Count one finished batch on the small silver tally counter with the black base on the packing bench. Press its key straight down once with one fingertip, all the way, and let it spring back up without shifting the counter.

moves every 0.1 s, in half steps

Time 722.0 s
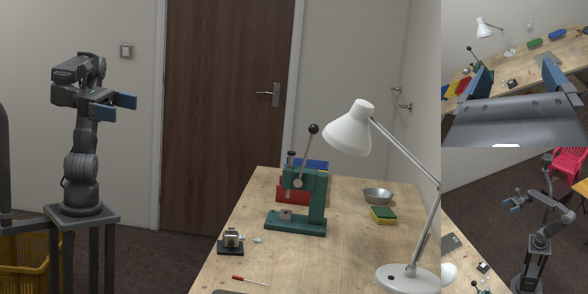C514 R440572611594507466465514407094

hold
R512506500500498504500
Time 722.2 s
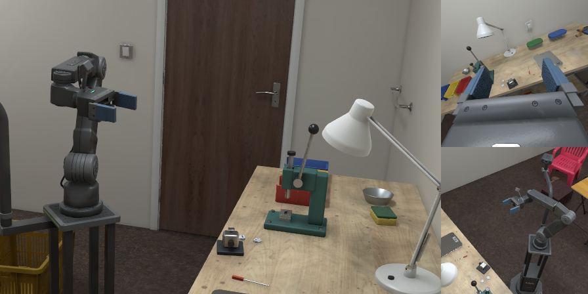C514 R440572611594507466465514407094

R531514499499496513500
R554526498500494525500
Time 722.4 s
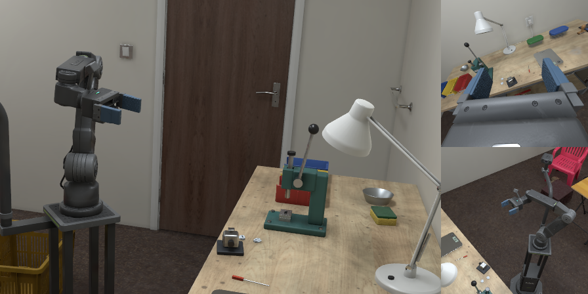C514 R445574610594513467466512407094

R570536498500492532500
R576544499498492536500
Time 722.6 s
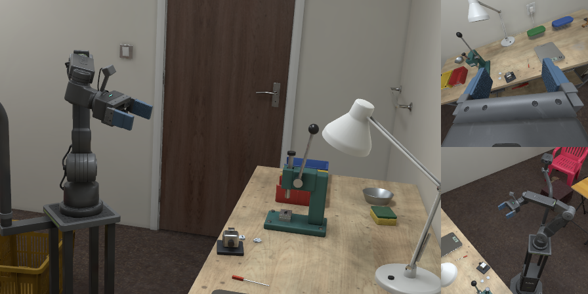C514 R453579610592525471468507406094

R579548499498492536500
R577550498498490536500
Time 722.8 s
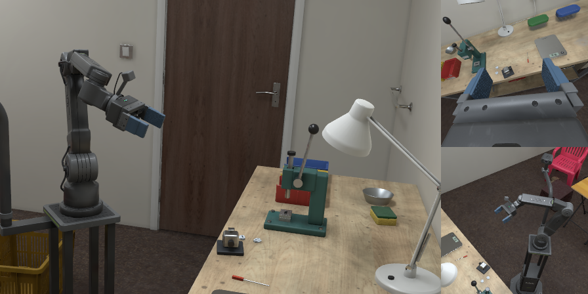C514 R461584610589537473470503405094

R574552498500490537500
R573556497500492537500
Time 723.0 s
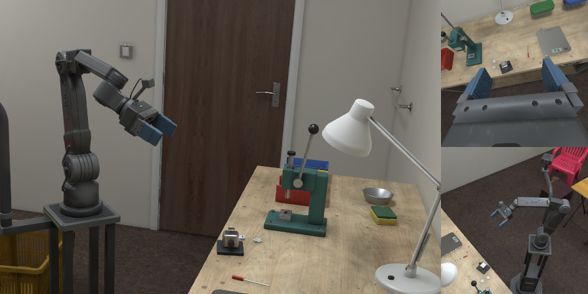C514 R469590610584549476474499404094

R572558499498492536500
R570558498498490536500
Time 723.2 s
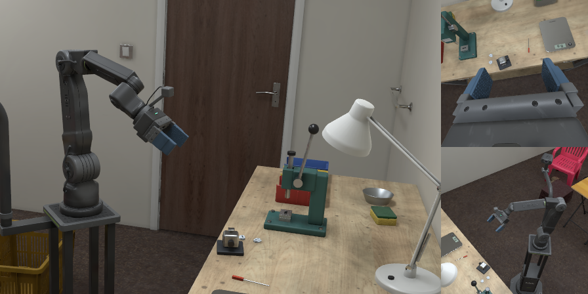C514 R477596610577560479477495403094

R568560497498490536500
R565562498499492534500
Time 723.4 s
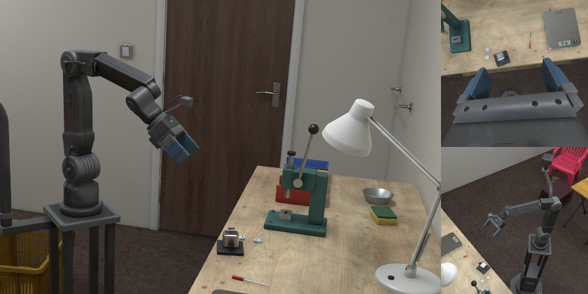C514 R484602609570569481482492402094

R563564499499492534500
R561564498499492534500
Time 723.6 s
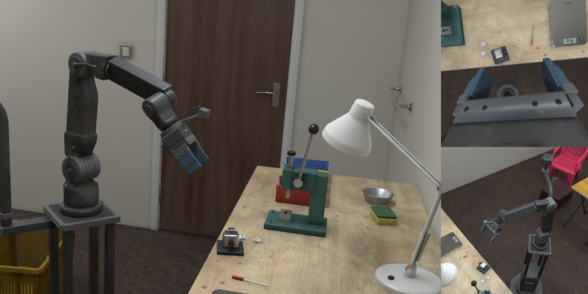C514 R491609609561578483486490402094

R559566497499492534500
R557568498498492531500
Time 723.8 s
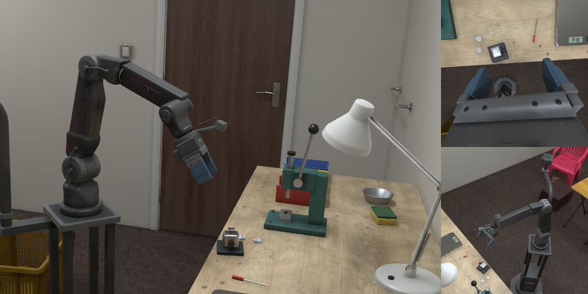C514 R497616609551585485490488401094

R554570498499492530500
R549568498500492528500
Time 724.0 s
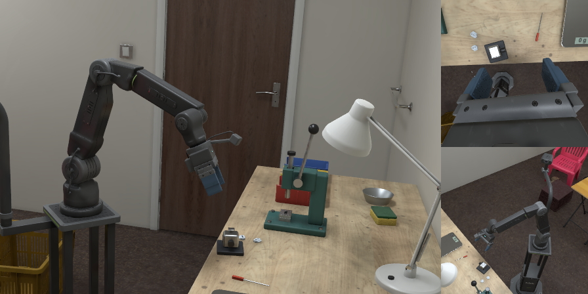C514 R503624608542590486494487401094

R542562499500492525500
R531552499499494518500
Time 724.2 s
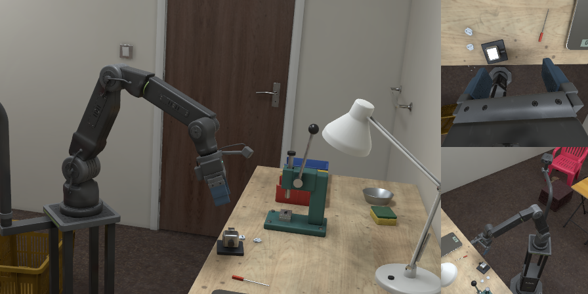C514 R507630608534593487499487401094

R523540499498496512500
R514524499499498506500
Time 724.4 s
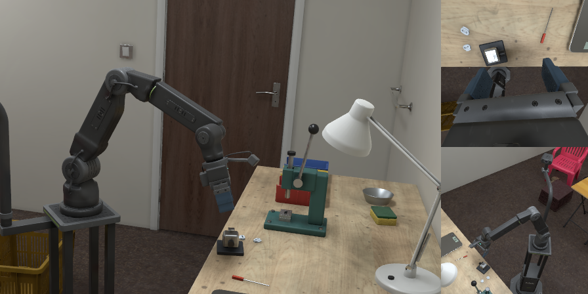C514 R509634608530594487500486401094

R504510500501500503500
hold
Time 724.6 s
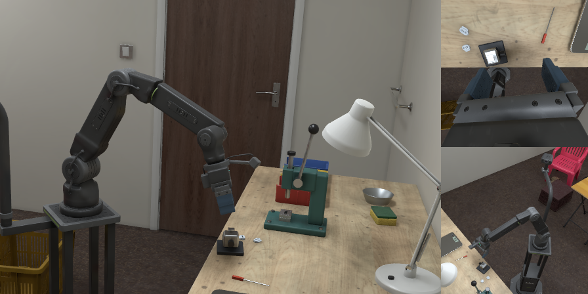C514 R509635608530595487500486401094

hold
R503500499
R518510501
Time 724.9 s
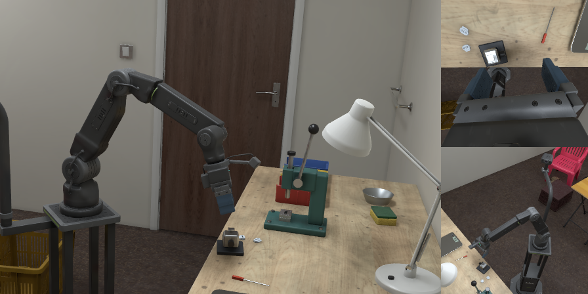C514 R510635608530595487500486401094

R531522502
R536538502
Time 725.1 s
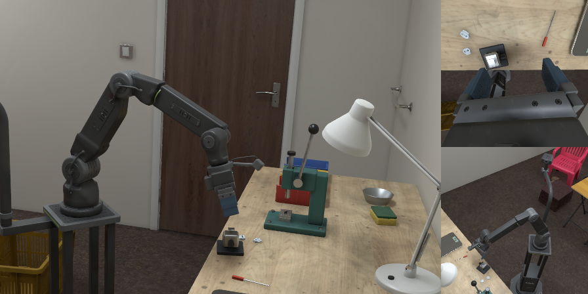C514 R513637608530595487500486401094

R531546502
R520546502
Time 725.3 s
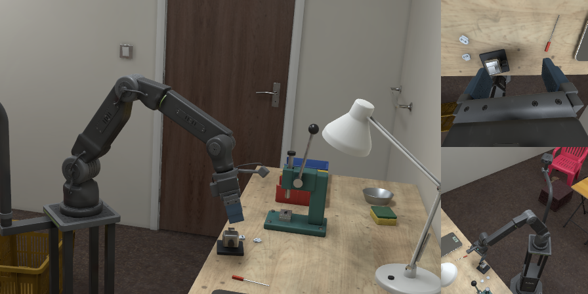C514 R516642608530595487500486401094

R509540500
R503536499
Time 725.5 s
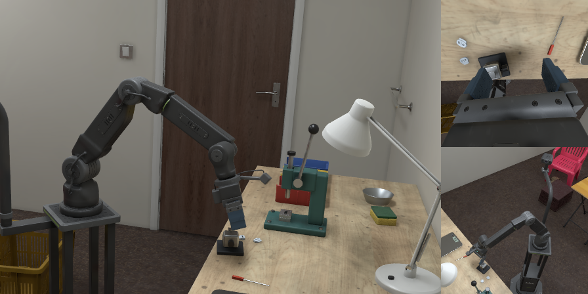C514 R517646608530595487500486401094

R500530500
R500524500
